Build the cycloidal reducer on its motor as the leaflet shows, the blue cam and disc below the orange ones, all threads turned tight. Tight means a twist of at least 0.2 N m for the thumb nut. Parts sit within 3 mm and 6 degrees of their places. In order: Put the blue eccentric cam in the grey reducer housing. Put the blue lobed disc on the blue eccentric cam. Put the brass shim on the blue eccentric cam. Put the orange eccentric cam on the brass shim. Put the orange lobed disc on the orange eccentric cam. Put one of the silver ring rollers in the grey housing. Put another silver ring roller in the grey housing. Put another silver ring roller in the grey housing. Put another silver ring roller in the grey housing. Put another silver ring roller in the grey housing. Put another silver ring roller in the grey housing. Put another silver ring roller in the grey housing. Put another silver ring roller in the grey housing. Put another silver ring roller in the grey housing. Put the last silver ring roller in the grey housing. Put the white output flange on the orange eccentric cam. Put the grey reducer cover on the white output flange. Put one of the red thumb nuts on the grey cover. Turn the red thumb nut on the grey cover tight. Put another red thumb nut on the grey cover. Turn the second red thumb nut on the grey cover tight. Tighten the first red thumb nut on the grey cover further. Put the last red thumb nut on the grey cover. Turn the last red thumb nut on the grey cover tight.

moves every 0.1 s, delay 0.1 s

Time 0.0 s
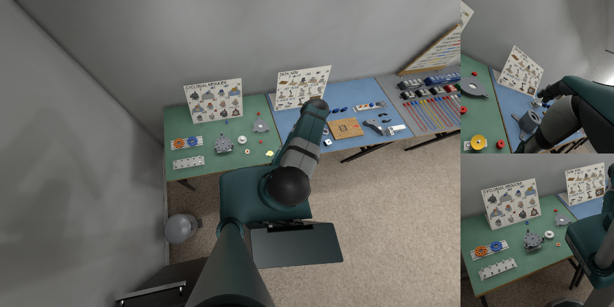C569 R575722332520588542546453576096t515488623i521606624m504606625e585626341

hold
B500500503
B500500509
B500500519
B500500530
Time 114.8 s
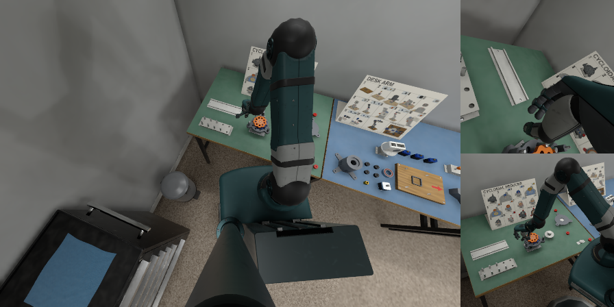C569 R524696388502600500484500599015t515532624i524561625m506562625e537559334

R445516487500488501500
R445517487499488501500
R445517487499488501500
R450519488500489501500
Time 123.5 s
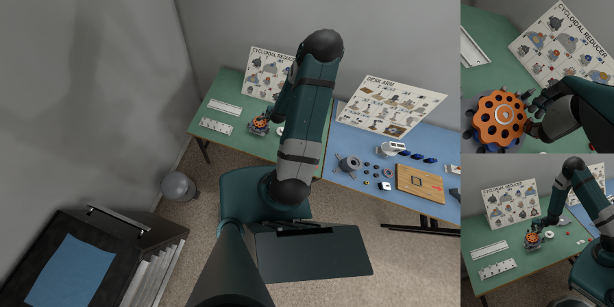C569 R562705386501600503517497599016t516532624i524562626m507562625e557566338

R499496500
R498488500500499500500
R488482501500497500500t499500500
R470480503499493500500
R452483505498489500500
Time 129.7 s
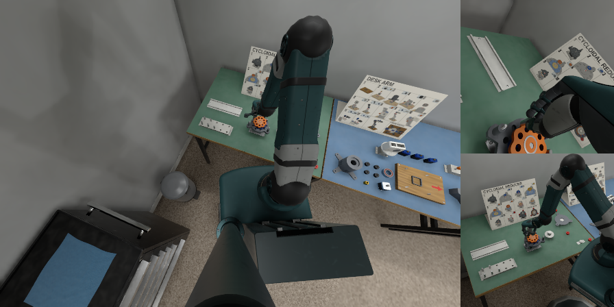C569 R540695386500600500499500600001t514538624i523553625m506554625e544558333

R500505502498499499500
R500505502498499499500
R500506501
R500506501499500500500
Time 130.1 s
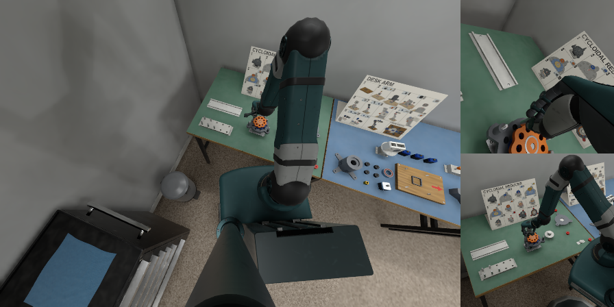C569 R540697387501600497498503600001t514538624i523553625m506554625e544559334

R500506500499500500500
R500506500
R500505500
R500505500
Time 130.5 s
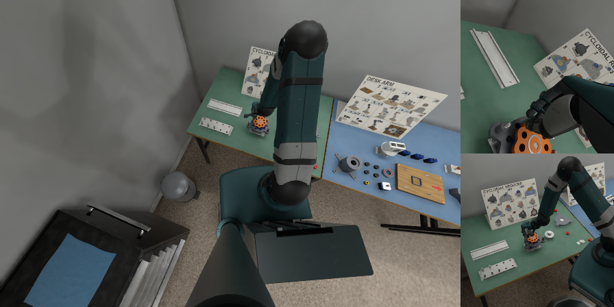C569 R540700387501600496498504600001t514538624i523553625m506554625e544561336

R500506500
R500506500
R501506500
R501506499
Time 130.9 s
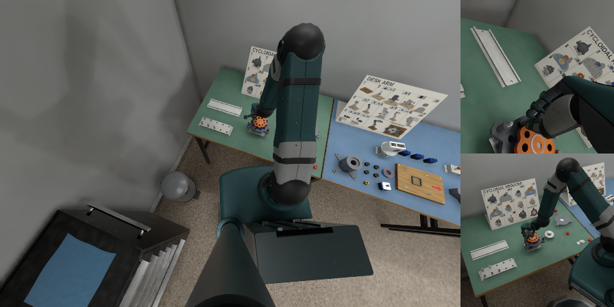C569 R540702387501600496498504600001t514538624i523553625m506554625e544563337

R501505499
R500504500
R500504500
R500504500
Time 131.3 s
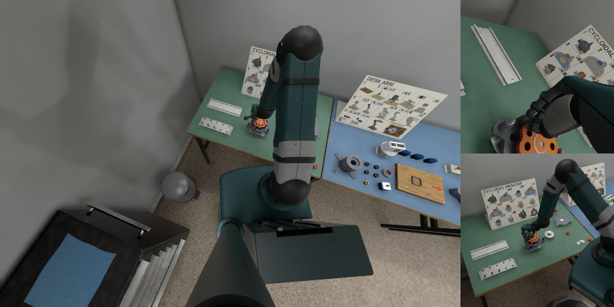C569 R540704387501600496498504600001t514538624i523553625m506554625e544565338

hold
hold
hold
hold
Rt500505498i500497499
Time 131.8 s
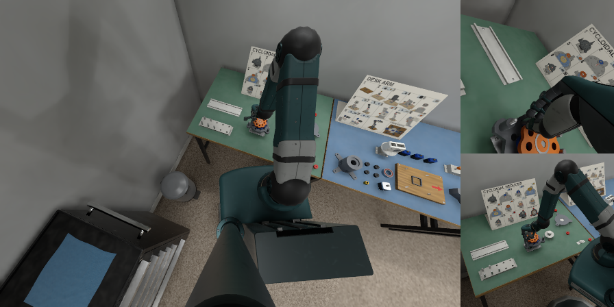C569 R540705387501600497498504600001t514538624i523553625m506554625e544566339

Rt500502500i500499500m500499500
Rt500499500i500501500m500501500
Rt500497500i500503500m500503500
Rt500495500i500505500m500505500
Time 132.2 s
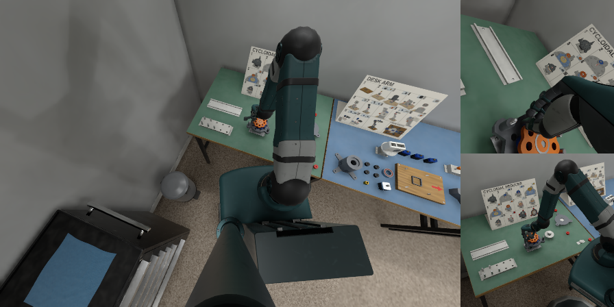C569 R540705387501600496498504600003t514537625i524554625m506555625e544566339

Rt500494500i500508500m500507500
Rt501497500i500506500
Ri500503500m500502500
hold
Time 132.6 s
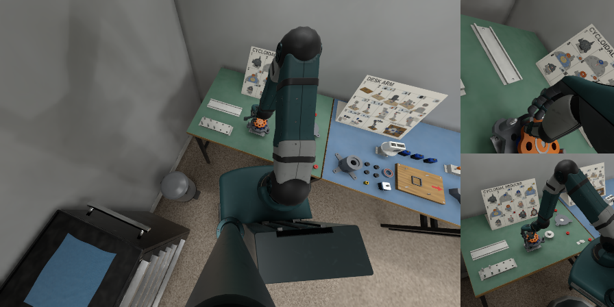C569 R540705387501600496498504600015t515532624i524562625m506562625e544566339

hold
R500499500
R500492500
R498484500
R485477499501497500500
R469477497502493500500
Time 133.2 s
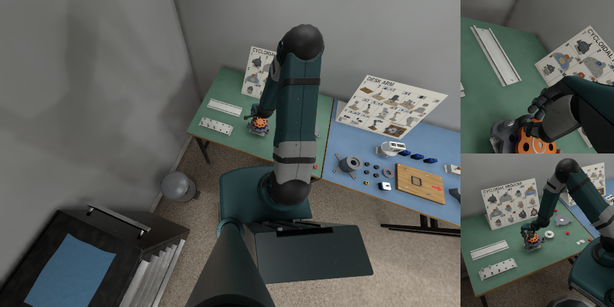C569 R540702387501600497498503600015t515532624i524562625m506561625e544563337

R454486496502489500500
R445498496502487500500
R441507497501487501500
R441511497501487501500
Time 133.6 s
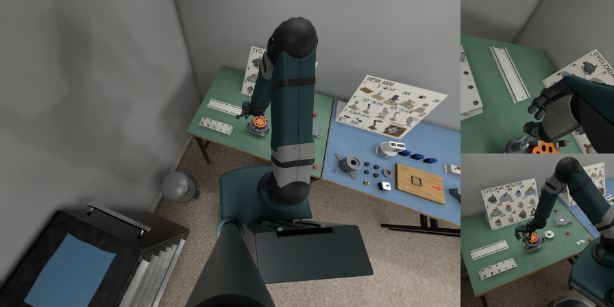C569 R524696386501600500484501599015t515532624i524562625m506561625e535559333

R441514496500487501500
R440515495500487501500
R440515496500488501500
R441516496500488501500
